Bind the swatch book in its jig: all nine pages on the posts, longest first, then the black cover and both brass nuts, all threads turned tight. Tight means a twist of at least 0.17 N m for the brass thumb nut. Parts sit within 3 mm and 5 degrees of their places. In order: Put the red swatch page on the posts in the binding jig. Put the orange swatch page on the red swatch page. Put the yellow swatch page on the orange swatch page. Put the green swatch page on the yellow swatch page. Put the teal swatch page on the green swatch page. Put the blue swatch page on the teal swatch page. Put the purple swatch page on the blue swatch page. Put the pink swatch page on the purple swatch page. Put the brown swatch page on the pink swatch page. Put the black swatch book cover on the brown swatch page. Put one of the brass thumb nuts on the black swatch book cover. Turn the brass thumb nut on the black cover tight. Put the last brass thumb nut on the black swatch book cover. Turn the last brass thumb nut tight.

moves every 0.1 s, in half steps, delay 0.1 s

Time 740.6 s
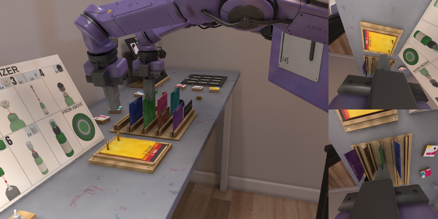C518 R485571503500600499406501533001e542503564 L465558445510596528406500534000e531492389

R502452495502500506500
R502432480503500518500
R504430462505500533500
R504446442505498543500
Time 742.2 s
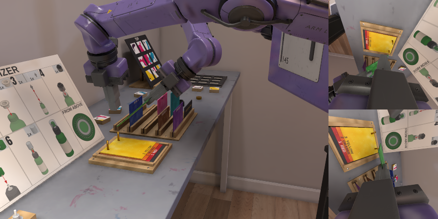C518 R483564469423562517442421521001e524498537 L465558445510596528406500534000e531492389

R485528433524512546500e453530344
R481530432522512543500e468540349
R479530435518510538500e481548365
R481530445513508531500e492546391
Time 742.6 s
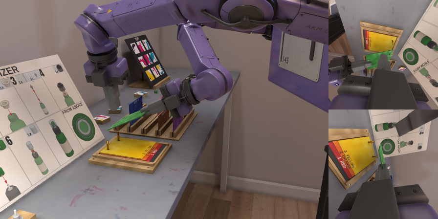C518 R481569459413539529463408513001e517503513 L465558445510596528406500534000e531492389

R484528457510504524500
R491526473506502515500
R496524484
R498520494502500504500
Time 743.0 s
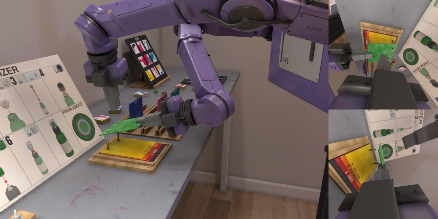C518 R478573453410528533474404509001e517509502 L465558445510596528406500534000e531492389

R499518498
R500514500
R500512500
R500508500
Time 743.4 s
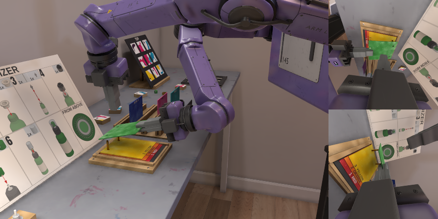C518 R478576453409527533474404509001e517510501 L465558445510596528406500534000e531492389

hold
hold
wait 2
R502504499
R503508501
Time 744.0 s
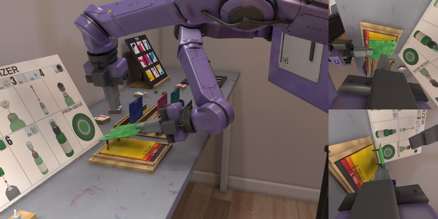C518 R478576453410527533474404509001e517511501 L465558445510596528406500534000e531492389

R503512501
R500514500
R500514500e500512500
R500512500e501514502 Le499502498
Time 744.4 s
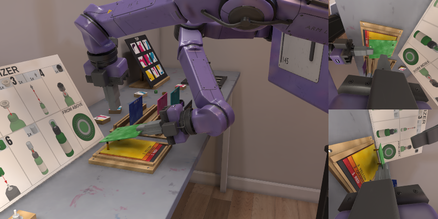C518 R478578453410527533474404509001e517512500 L465558445510596528406500534000e531492389

R500512500
R500512500
R500514500
R500514500
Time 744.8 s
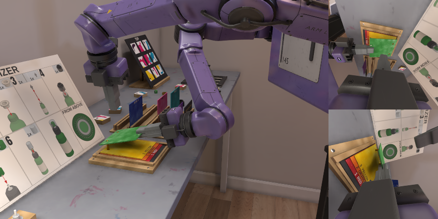C518 R478580453410527533474404509001e517514500 L465558445510596528406500534000e531492389

R500512500
R500512500
R500512500
R500512500
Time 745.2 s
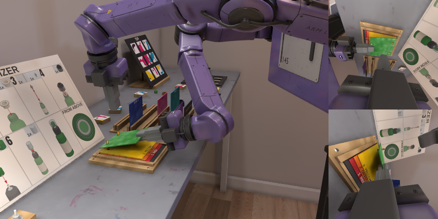C518 R478582453410527533474404509001e518515499 L465558445510596528406500534000e531492389

hold
hold
hold
hold
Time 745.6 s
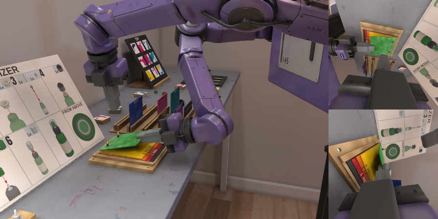C518 R478584453409527533474404509001e518515499 L465558445510596528406500534000e531492389

R503500501500500500510
hold
hold
R500500500
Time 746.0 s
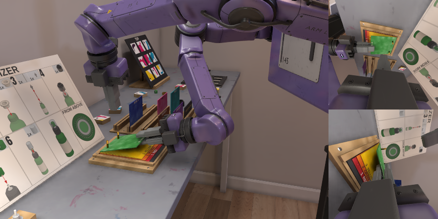C518 R478584453409527533474404509011e518515499 L465558445510596528406500534000e531492389

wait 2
R520494492
R537486491499500498503e500496496
R544470512496500491500e495476530
R536456546492500480506e493454572 Le502498499
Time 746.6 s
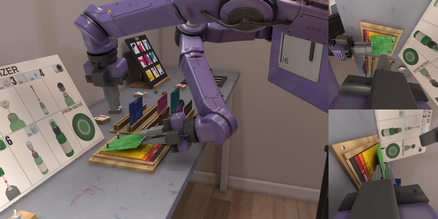C518 R483582452410529532473404510014e518515499 L464558445510596528406500534000e531492389

R519450583489500468500e497438623
R508452607486500460504e510436658
R501458617484500457500e526440678
R500464615483500455500e545450683
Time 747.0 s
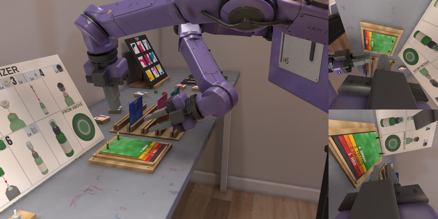C518 R485575466417547530455412516024e518505521 L465558445510596528406500534000e531492389

R503468607483500453500e562462676
R507470601483500453500e576476663
R510472598483500453500
R516474595483500453503
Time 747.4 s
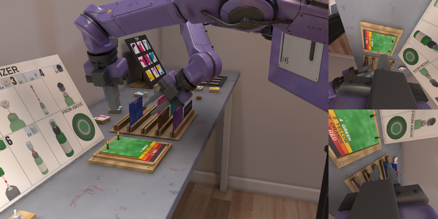C518 R486570483432569524435428523024e529500547 L465558445510595528406500534000e531492389

R521476591483500453500
R526476589483500453500
R533476586483500455500
R538478586485500454500
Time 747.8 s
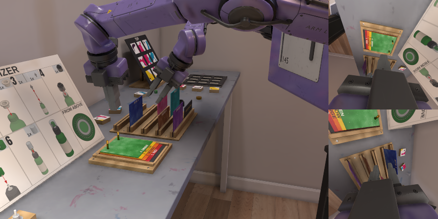C518 R489566498452586517419449529027e544500565 L465558445510596528406500534000e531492389

R545478587485500452500
R550480590483500453500
R556480594483500453500
R560482597483500455500
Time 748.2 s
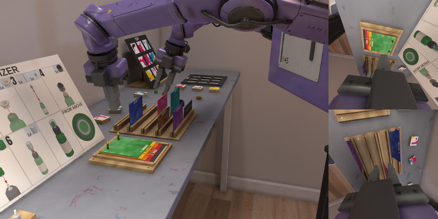C518 R497563512475597508409474533027e560503575 L465558445510595528406500534000e531492389

R559488595487500458500
R554492588489498463500
R542500576493500473500
R532508560497500482500
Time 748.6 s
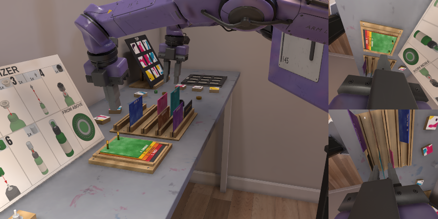C518 R505561526495600500406495533027e572509580 L465558445510596528406500534000e531492389

R519518540500500489500
R511524521
R506520508
R501512502
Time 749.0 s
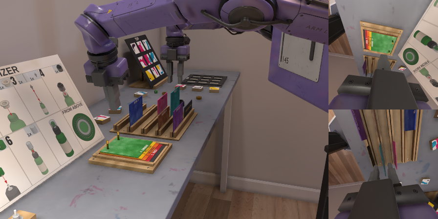C518 R508564531500600500406500533027e576511580 L465558445510596528406500534000e531492389

R500504500500500500500
R500502500
hold
hold
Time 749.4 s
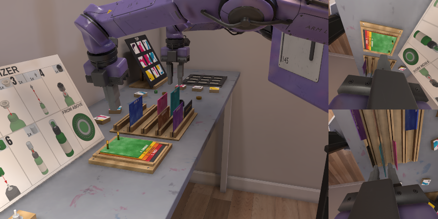C518 R508565531500600500406500533027e576511580 L465558445510596528406500534000e531492389

R500518500
R499536498
R499550498
R500552500
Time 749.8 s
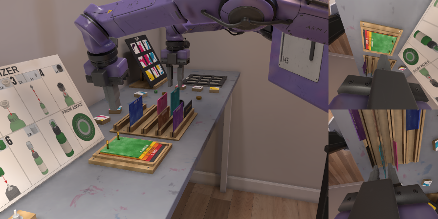C518 R508569531500600500406500533027e576511580 L465558445510596528406500534000e531492389

R500538500
hold
hold
R500502500500500500473
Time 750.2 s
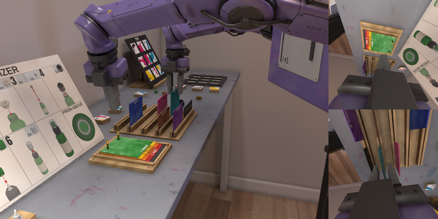C518 R508574531500600500406500533027e575512580 L465558445510596528406500534000e531492389

hold
R500500500
hold
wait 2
R502476499501500502500
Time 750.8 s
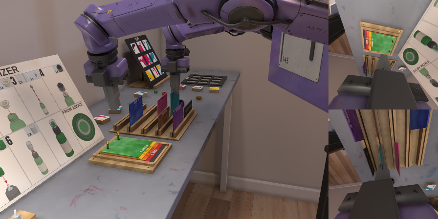C518 R508574531500600500406500533001e575512580 L465558445510596528406500534000e531492389

R501448497502500504500
R502414488509500511500
R503394477517500519500
R498394458529502527500
